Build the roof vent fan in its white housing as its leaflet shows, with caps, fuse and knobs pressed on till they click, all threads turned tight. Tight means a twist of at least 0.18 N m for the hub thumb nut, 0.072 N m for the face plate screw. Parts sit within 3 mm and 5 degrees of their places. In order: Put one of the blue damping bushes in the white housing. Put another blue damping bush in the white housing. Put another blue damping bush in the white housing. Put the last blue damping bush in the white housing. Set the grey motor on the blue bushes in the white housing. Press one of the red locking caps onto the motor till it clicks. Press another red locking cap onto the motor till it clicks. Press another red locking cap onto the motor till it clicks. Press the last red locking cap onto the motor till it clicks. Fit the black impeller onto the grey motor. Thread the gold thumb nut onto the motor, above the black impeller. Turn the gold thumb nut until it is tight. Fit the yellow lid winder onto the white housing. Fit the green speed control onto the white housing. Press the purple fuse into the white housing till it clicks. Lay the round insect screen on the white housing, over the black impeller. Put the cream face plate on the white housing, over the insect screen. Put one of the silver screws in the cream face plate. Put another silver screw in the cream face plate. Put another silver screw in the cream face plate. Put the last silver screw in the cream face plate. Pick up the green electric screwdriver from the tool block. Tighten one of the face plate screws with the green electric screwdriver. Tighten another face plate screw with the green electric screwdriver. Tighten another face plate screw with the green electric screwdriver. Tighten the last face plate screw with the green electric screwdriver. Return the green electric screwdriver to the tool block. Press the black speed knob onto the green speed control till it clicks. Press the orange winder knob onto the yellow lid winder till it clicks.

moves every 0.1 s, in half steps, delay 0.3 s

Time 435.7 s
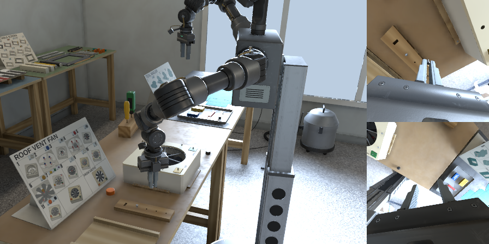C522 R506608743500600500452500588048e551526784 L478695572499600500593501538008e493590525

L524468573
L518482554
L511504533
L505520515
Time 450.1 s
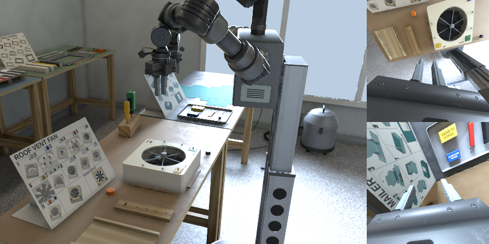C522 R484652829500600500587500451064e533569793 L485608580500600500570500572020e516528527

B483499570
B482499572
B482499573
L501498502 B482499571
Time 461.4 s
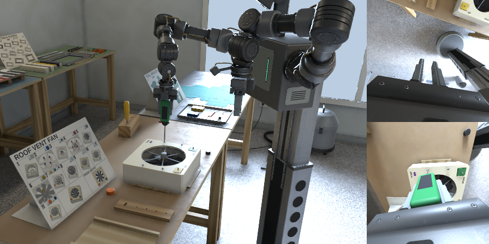C522 R484658663499600500599501485042e478564718 L548608538500600500527500596020e600528506

R500514502
hold
hold
hold
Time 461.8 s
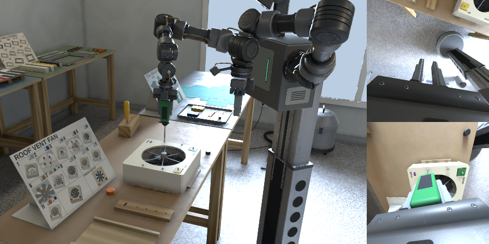C522 R484659663499600500599501485042e478564718 L548608538500600500527500596020e600528506

R500516500
hold
hold
hold
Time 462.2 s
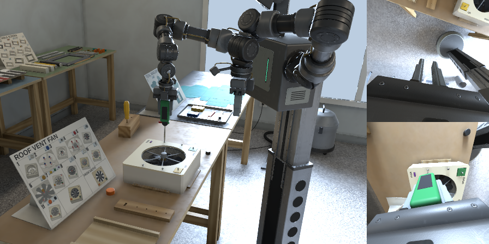C522 R484659664499600500599501485042e478564718 L548608538500600500527500596020e600528506

hold
hold
R500514502
hold
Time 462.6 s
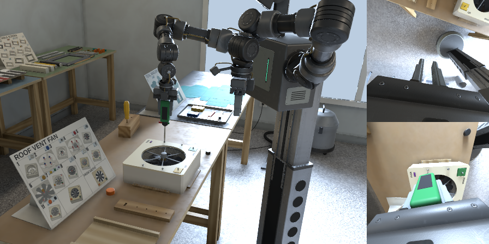C522 R484659663499600500599501485042e478565718 L548608538500600500527500596020e600528506

R500514502
hold
R500516502
hold
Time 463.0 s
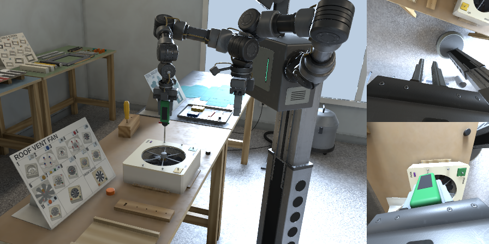C522 R484659663499600500599501485042e478565718 L548608538500600500527500596020e600528506

hold
hold
hold
hold
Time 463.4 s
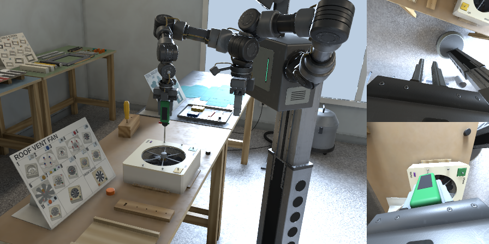C522 R484659663499600500599501485042e478565718 L548608538500600500527500596020e600528506

R498516501
hold
hold
hold
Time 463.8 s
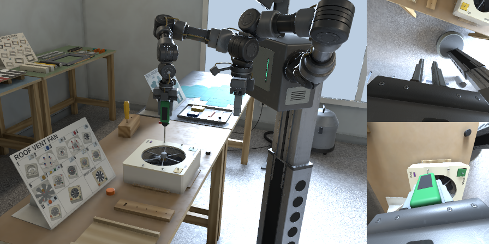C522 R484659663499600500599501487042e478565718 L548608538500600500527500596020e600528506

R500516502
hold
hold
R500514502499500498500
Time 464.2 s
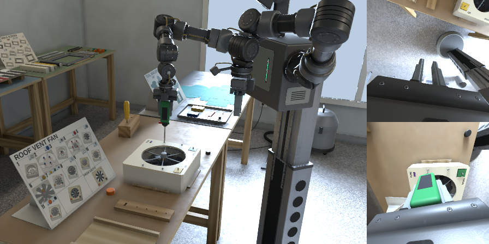C522 R484659663499600501599501488042e478565717 L548608538500600500527500596020e600528506

R500508502499496498500
R500494502
R504478499500496498500
R522456493500490498500
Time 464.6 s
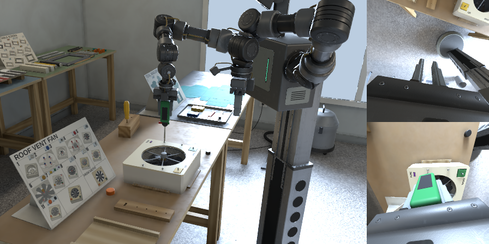C522 R484659663499600500599501488042e478565718 L548608538500600500527500596020e600528506

R549446483500480500500
R576458473500470500500
R594476469500462500500
R581490472500466500500e500482438
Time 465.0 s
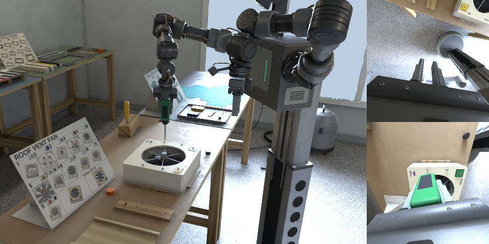C522 R486654663500600500600500494042e479560717 L547608538500600500527500596020e600528506

R554500478500476498500e499492451
R527504488500488498500e499500471
Re501500488
R501498502500498500500
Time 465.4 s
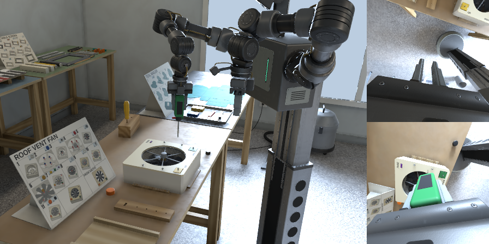C522 R503650657499600500599501517042e479557706 L548608538500600500527500596020e600528506

hold
hold
R500514498
R500528500
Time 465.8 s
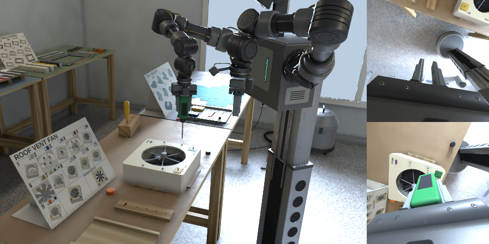C522 R505650656500600500598500521042e479556704 L548608538500600500527500596020e600528506

R500532502
R500524502
R500514502
R502504500
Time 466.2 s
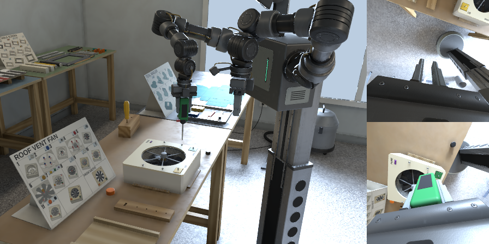C522 R505654656500600501598500521042e478561703 L548608538500600500527500596020e600528506

hold
hold
hold
R500500500
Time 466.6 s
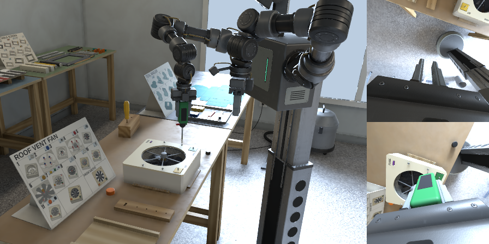C522 R505657656500600500598500521042e477562703 L548608538500600500527500596020e600528506

R500506502
R500512502
R502512500
R502514499
